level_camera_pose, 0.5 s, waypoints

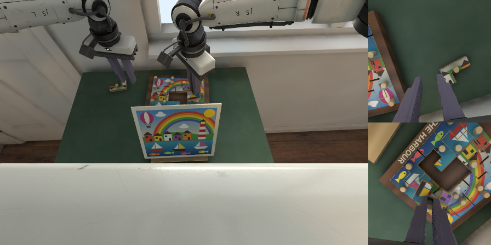R 38 447 370, 10 99 7, -55 0 83, 10. L -204 463 426, 2 100 5, -99 1 16, 27. Base. Head 0 62. Camera 527, 0 88 47, 100 0 0
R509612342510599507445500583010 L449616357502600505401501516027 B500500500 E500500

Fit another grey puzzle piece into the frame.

R499614336512599503469500595000 L435617358500600501401500515027 E499500
